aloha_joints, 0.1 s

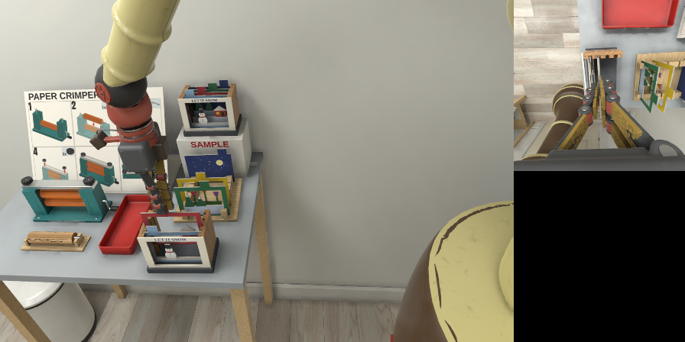R joints 19 41 22 76 0 40 151, 664 -216 179, 0 0 -100, 18 -98 0, 2. Torso joints 389. Base. Camera 281 300 719, 24 -75 -62, -97 -24 -8
[0.331, 0.721, 0.393, 1.327, 0.002, 0.699, 2.631, 0.01, 0.389, 0.000, 0.000, 0.000]

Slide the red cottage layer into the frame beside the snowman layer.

[0.332, 0.760, 0.409, 1.311, 0.006, 0.655, 2.628, 0.00, 0.389, 0.000, 0.000, 0.000]
